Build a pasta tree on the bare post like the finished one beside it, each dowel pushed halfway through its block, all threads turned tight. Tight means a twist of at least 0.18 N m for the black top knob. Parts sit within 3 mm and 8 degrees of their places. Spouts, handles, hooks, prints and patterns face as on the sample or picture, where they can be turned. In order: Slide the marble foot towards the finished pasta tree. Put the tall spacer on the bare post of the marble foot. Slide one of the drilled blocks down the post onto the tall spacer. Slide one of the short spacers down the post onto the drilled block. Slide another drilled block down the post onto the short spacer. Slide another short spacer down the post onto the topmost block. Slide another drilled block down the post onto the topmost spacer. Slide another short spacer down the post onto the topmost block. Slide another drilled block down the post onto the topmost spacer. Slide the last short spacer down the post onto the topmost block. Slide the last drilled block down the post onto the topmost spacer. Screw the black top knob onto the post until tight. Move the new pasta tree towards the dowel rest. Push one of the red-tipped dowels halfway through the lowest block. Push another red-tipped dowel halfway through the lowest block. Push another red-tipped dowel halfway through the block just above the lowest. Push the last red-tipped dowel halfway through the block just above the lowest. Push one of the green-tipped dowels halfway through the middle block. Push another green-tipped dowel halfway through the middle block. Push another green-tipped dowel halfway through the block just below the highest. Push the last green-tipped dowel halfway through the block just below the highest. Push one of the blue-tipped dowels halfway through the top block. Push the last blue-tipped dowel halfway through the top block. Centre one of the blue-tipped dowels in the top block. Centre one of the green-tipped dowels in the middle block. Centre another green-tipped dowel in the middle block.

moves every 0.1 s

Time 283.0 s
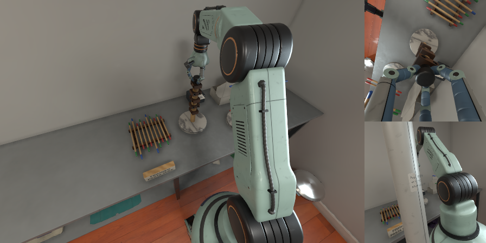C550 R519605406499600501466499594020t500480645i514511645m487509645e534535319 E478550

hold
hold
R501492497
R501494497499500499500
R500495497
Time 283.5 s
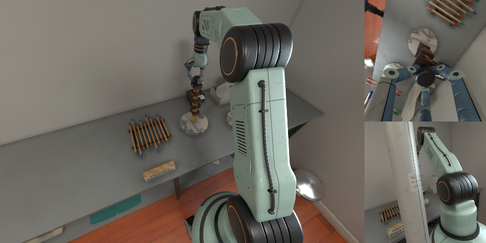C550 R519606405500600500466500594020t500480645i514511645m487509645e534535319 E478550

R500494496499500499500
R501493496
R501493496
R501493496
R501494497
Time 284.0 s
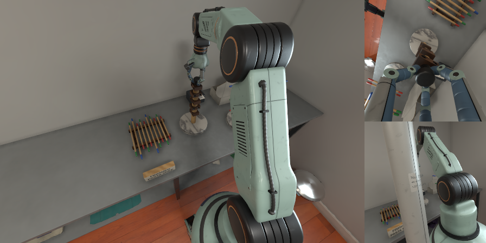C550 R519607404500600500466500594020t500480645i514511645m487509645e534534319 E478550

R500495498
R500496498
R500497498
R500498499
R500499499
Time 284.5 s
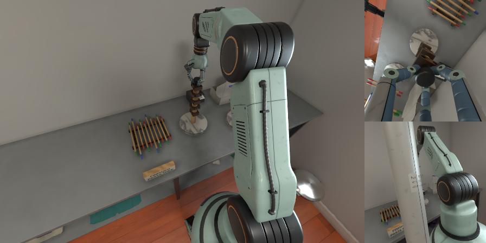C550 R519607404500600500466500594019t500480645i514511645m487508645e534534319 E478550

R500500499
R500501500
Ri470479475m531481474
R500493500499500500500
hold
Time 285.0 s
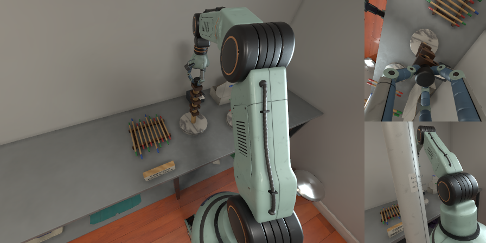C550 R519607404500600500466500594019t500480645i514511645m487508645e534534319 E478550

R500493500
hold
hold
hold
R500495499
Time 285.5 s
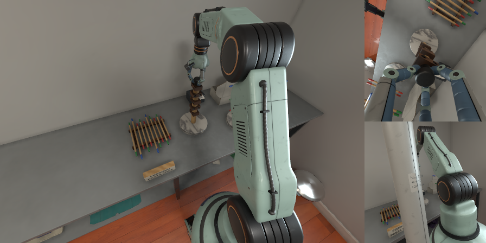C550 R519607404500600500466500594019t500480645i514511645m487508645e534534319 E478550

hold
R500497499
hold
R500497499
hold
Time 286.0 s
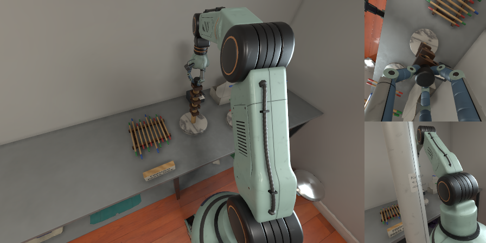C550 R519607404500600500466500594019t500480645i514511645m487508645e534534319 E478550

hold
R500492500500500501500
hold
R500493499
hold
R500492499
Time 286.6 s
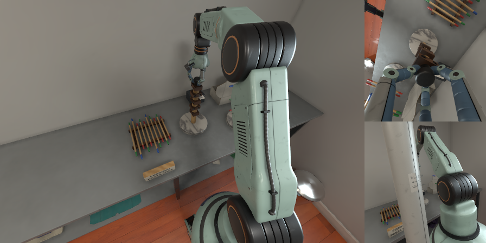C550 R519607404499600501467499594019t500480645i514511645m487508645e534534318 E478550

hold
R500492498500500501500
R501492498
hold
R500492498
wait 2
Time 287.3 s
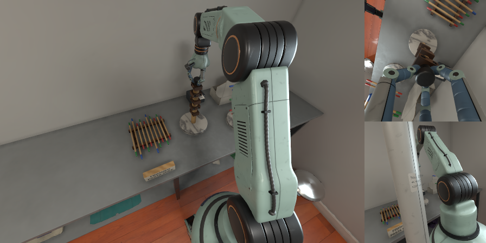C550 R519607404498600501467498594019t500480645i514511645m487508645e534534318 E478550

hold
R500499498500500500500t500516493i481487488m519488488
Rt500501499i498499499m502499499
Rt500498500i502501500m499501500
Rt500497500i503502500m497502500
Rt500493500i509505500m490506500
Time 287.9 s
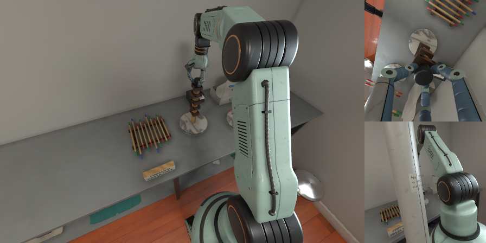C550 R519607404498600502467498594027t500474647i516512646m484509646e534533318 E478550

Rt500493499i512505500m487508500
Rt500493499i509503500m490506500
Rt500497500m495503501
Rt500501501m499500501
Ri501500501
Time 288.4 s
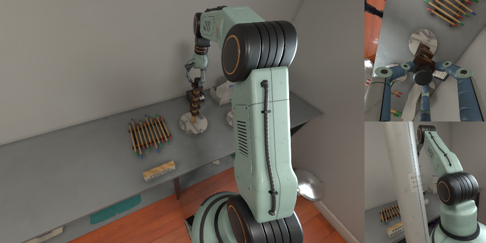C550 R519607404498600501467498594048t500467647i527516646m472516647e534534318 E478550

Rt500502500
hold
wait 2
R501496498499499497500
R501491496498499497500t500506500i494496500m505497500
R497482496t500512500i489493500m511494500
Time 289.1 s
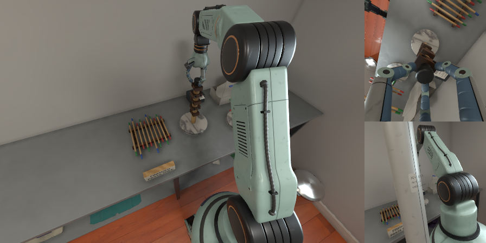C550 R519604403501600499466501594041t500472647i525514647m475514647e534534318 E478550

R492475497500499500500t500512500i489493500m511494500
R478479495500495501500t500503499i495497498m505497498
R463489492499491502500t500508495i489494493m514491492
R455505490498489502500t500511495i486492492m516491492
R455518489498489503500t500501502i500500502m501500502
